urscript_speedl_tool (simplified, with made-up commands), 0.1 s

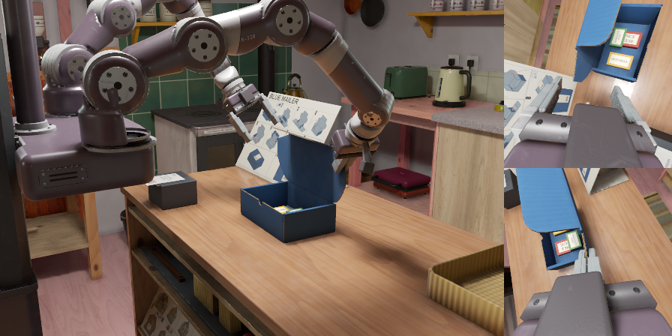R 207 336 1230, -20 73 65, 95 -1 31, 6. L 24 294 1488, 56 80 -21, -75 38 -54, 94. Base. Camera 516, 0 26 96, 100 1 0

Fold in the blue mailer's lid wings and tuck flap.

right: speedl(in_tool([0.000, 0.000, 0.000, 0.00, 0.00, 0.00]), a=5)
right: rq_move(255)
left: speedl(in_tool([-0.009, -0.066, 0.008, -0.42, 0.37, -0.38]), a=5)
left: rq_move(0)
set_base([0.000, 0.000, 0.00])
